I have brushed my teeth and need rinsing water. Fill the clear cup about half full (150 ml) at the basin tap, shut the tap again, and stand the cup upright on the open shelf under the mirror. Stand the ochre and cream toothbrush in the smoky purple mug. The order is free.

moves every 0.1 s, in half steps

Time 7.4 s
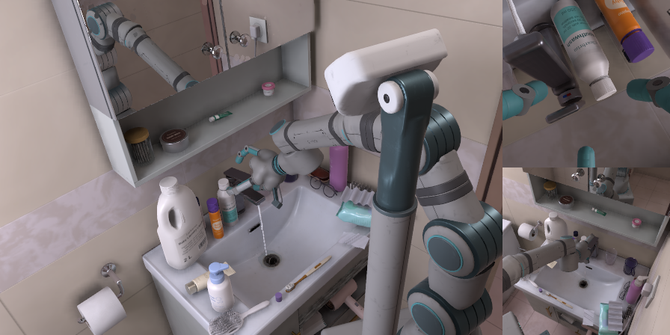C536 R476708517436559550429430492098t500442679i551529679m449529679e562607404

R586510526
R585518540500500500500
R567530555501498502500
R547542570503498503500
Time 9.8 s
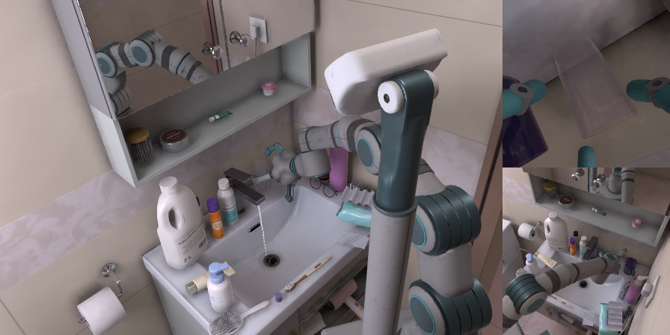C536 R491736562447553566432426505098t500441679i551529679m449530679e557633437

R481522516
R484518513
R487514510
R488514507
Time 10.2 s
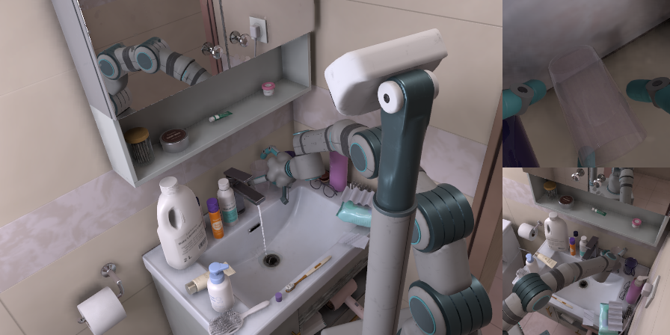C536 R488740565447553566432426505098t500441679i551529679m449530679e555638441

R491506506
hold
hold
hold
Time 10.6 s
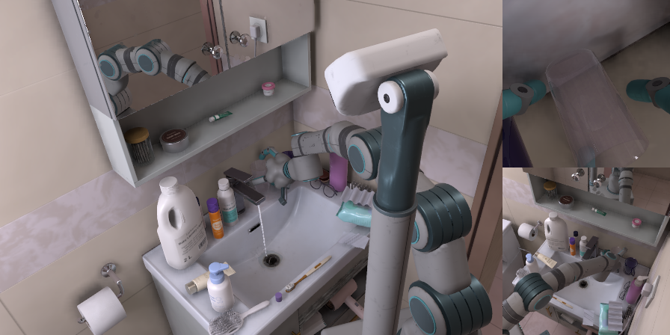C536 R487741566447553566432426505098t500441679i551529679m449530679e554639442

hold
Rt500505500i496497500m504497500
hold
Rt500505500i496498500m504497500
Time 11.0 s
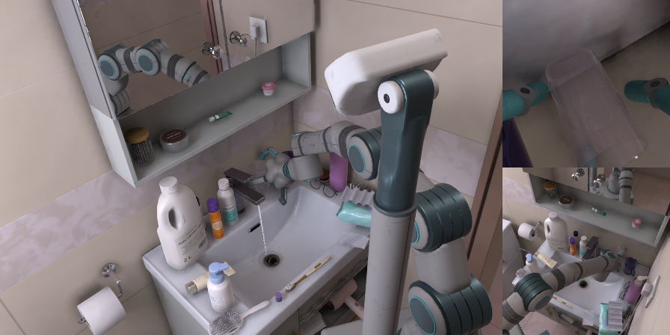C536 R487741566447553566432426505091t500445679i548528679m452528679e554639442

Rt500505500i496498500m505497500
Rt500505500i496498500m505498500
Rt500505500i496498500m505497500
Rt500499500i500499500m505497499
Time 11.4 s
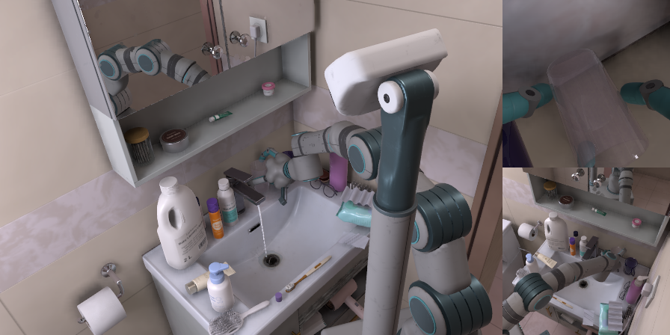C536 R487741566447553566432426505081t500450679i544526679m457525679e554639442

Rt500499500i501500500m505497497
Rm504498495
Rm505497492
Rt500503499i496498499m503498500
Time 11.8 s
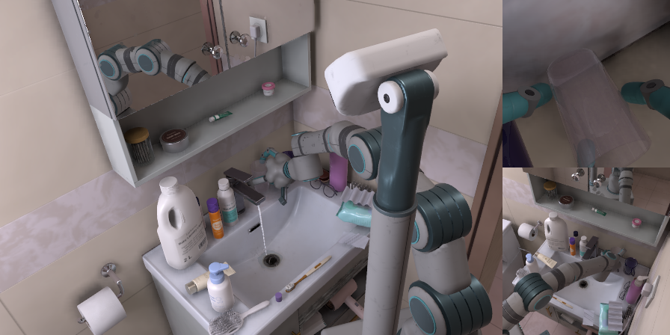C536 R487741566447553566432426505078t500449679i546526679m463521674e554639442

Rt500506499i492495498m505497502
hold
Rt500506499m504498499
hold
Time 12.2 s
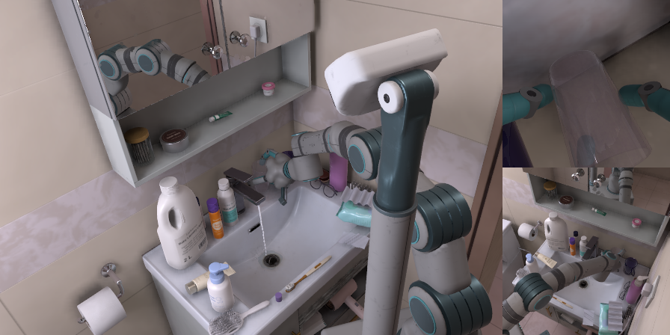C536 R487741566447553566432426505071t500451679i542526678m467519676e554639442

Ri496495499
hold
R503494497
R509484490
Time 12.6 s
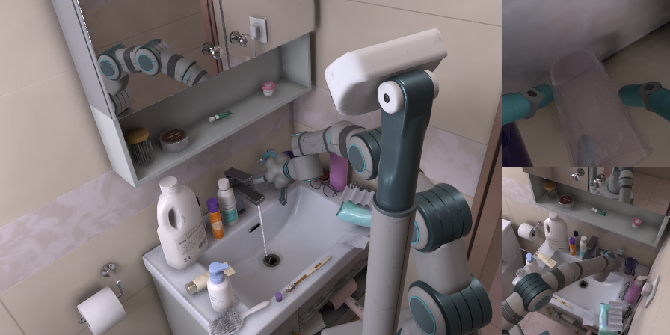C536 R487741566447553566432426505070t500452679i542526678m468518674e554639441

R519480477e514472481
R531486460i496493499e523468471
R545492446e531470460
R555496433e536470449
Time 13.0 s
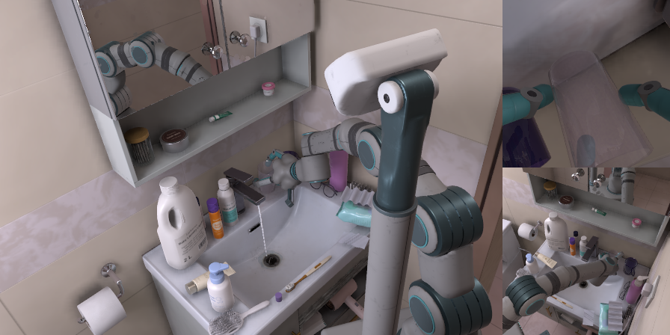C536 R494738557447553566432426505070t500452679i542525678m468518674e559633435

R560498424500500500500e537470442
R563498421e538472440
R560498424e533474442
R553500432e529478448
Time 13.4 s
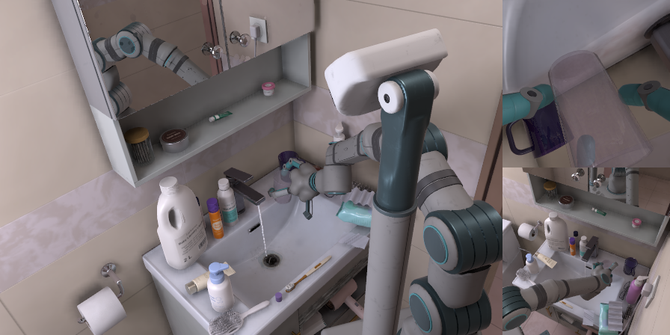C536 R507737541447553567432426505070t500452679i542525678m468518674e567627422

R543500446e521482460
R530500462
R517500478
R507502491
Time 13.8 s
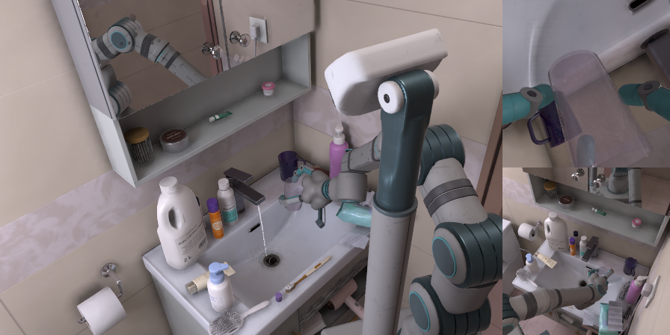C536 R514737532447553566432426505070t500452679i542525678m468518674e570624415

hold
hold
hold
hold
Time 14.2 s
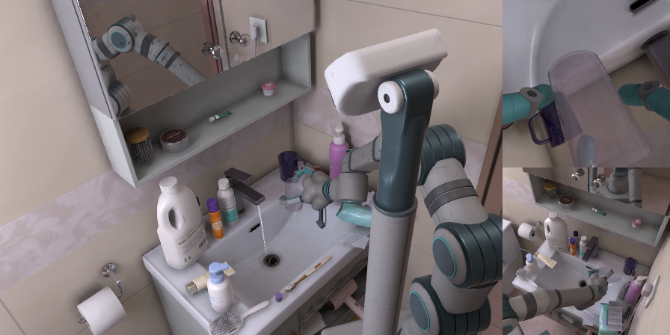C536 R514737532447553566432426505070t500452679i542525678m468518674e571624415

hold
R493504494499496498500
R486510486499492496500
R475518475496488495500
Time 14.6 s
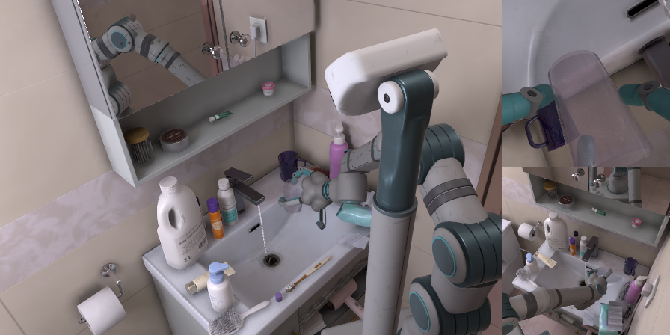C536 R513738531446554565432427503070t500452679i542525678m468518674e570624415

R464526465496482495500
R454534456494474491500
R448540450492472490500
R440534457493474492500
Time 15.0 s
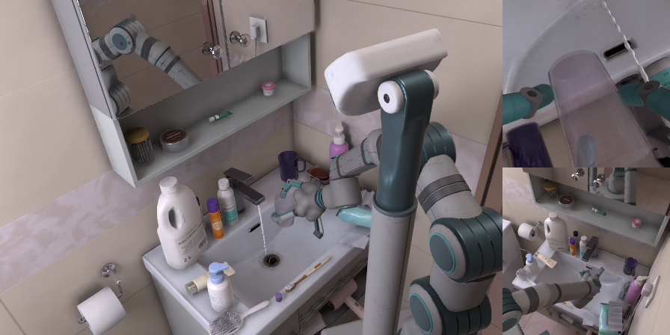C536 R503746521439560552427431494070t500452679i542525678m468518674e567624418

R435526472493480494500
R434516490496488495500
R434508502499494498500
R445502509
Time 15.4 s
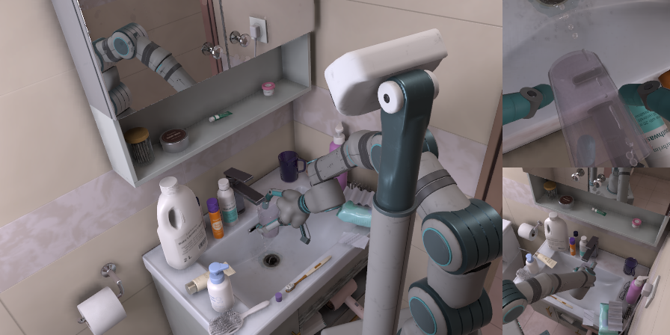C536 R488750517436563544426434488070t500452679i542525678m468518674e560627422

R461500509
R481498506
hold
hold
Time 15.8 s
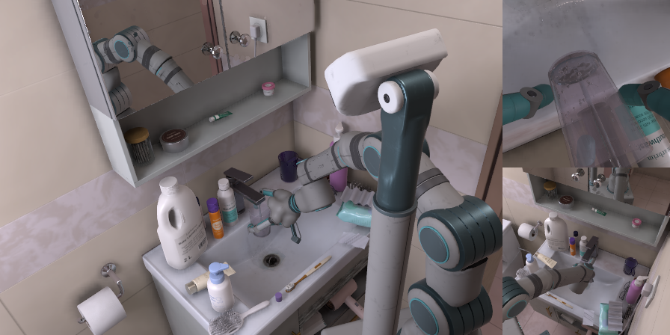C536 R483750518436563544426434488070t500452679i542525678m468518674e558628423

hold
R500500500
hold
hold
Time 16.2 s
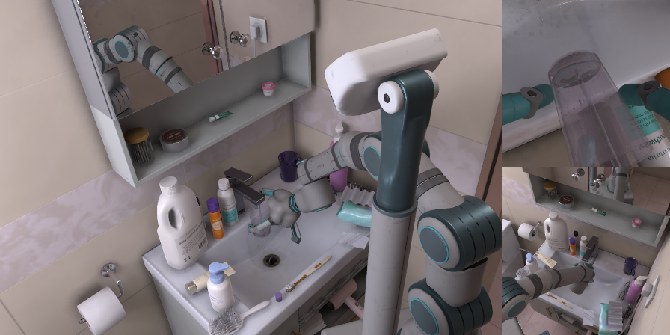C536 R483750518436563544426434488070t500452679i542525678m468518674e558628423

Ri497494499
hold
hold
hold
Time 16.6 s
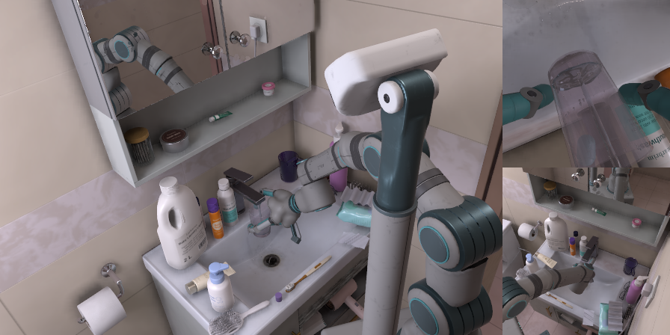C536 R483750518436563544426434488070t500451679i543524678m468518674e558628423

hold
hold
hold
hold
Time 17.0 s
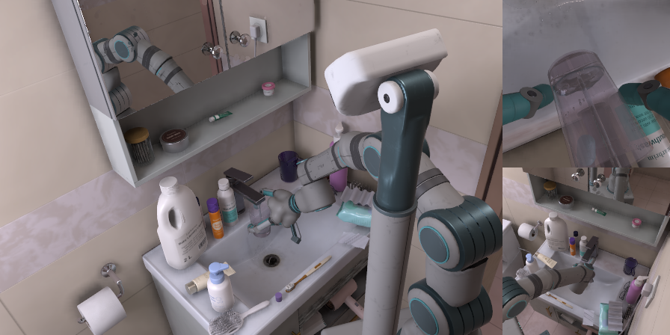C536 R483751518436563544426434488070t500451679i543524678m468518674e558628423

hold
hold
hold
hold
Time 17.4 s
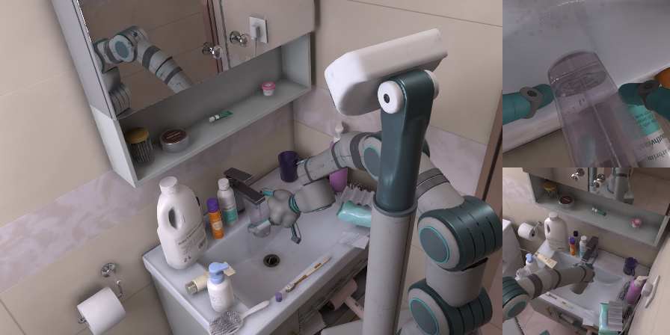C536 R483751518436563544426434488070t500451679i543524678m468518674e558628423

hold
hold
hold
hold
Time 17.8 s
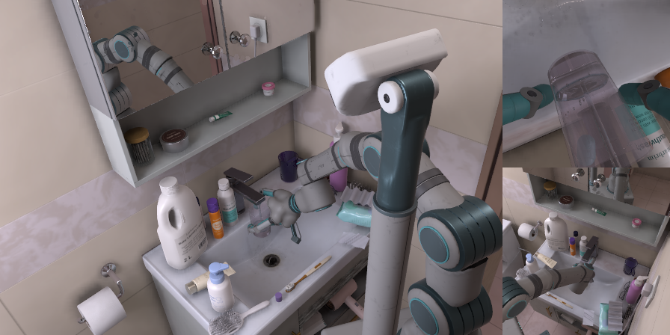C536 R483751518436563544426434488070t500451679i543524678m468518674e558628423

hold
hold
hold
hold
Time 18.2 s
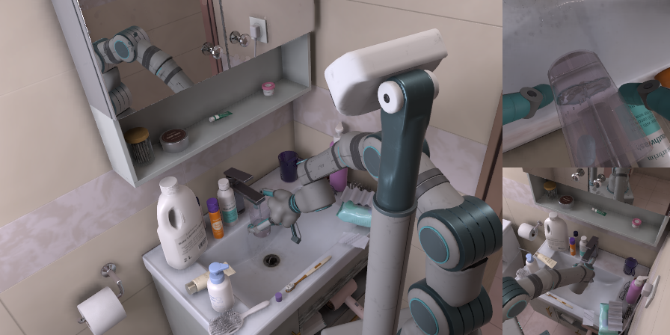C536 R483751518436563544426434488070t500451679i543524678m468518674e558628423

hold
hold
hold
hold
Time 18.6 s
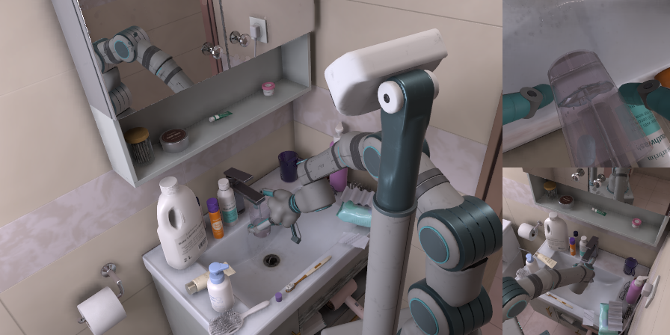C536 R483751518436563544426434488070t500451679i543524678m468518674e558628423

Ri495496499m501500499
hold
hold
hold
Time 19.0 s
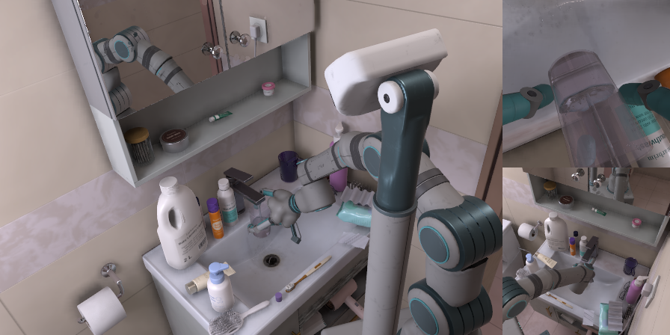C536 R483751518436563544426434488070t500452679i543524678m469518674e558628423

hold
hold
hold
hold
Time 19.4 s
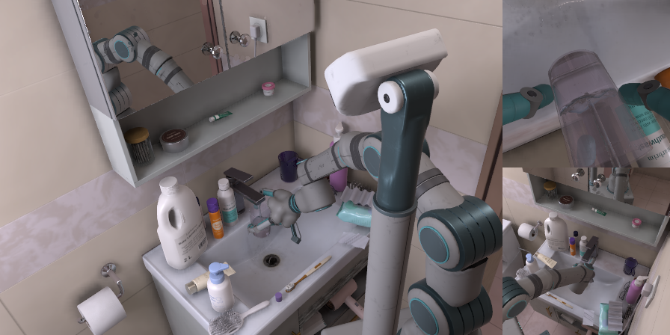C536 R483751518436563544426434488070t500452679i543524678m469518674e558628423

hold
hold
hold
hold
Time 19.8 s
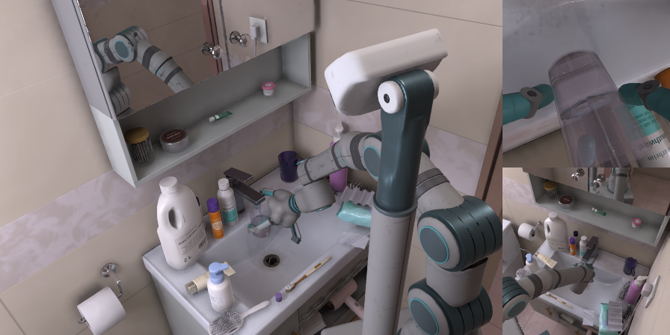C536 R483751518436563544426434488070t500452679i543524678m469518674e558628423

hold
hold
hold
hold
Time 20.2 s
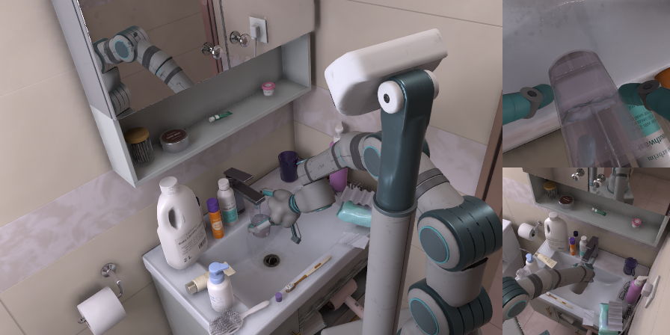C536 R483751518436563544426434488070t500452679i543524678m469518674e558628423

hold
hold
R502498499t500506498m501499499
R512496491
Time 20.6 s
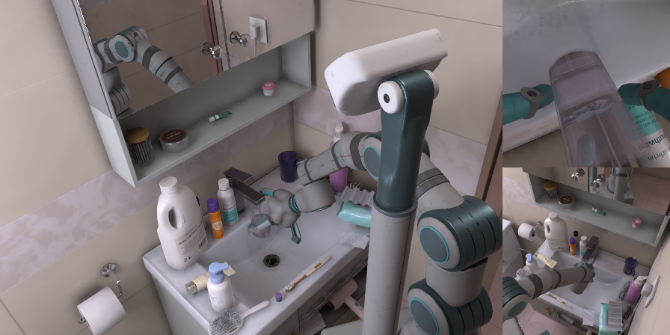C536 R483751518436563544426434488069t500452679i543524678m469518673e558628423

R526496483
R543492472t500507499i493495499m502499496
R556486463e528472472
R561474459i493496499e530464462
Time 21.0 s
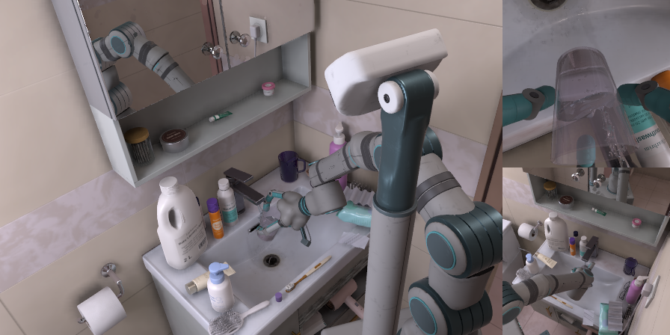C536 R492749512436563544426434488065t500455678i541523679m470517670e562624418

R558458462m500500499
R539432474
R520410486
R509398494
